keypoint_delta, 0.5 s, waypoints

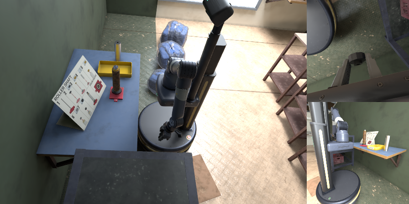R 191 1260 738, -31 95 5, -15 0 -99, 35. Base. Camera 1938, 9 77 64, 99 -11 0

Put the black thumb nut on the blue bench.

R431387513564513458572513526 B500500500
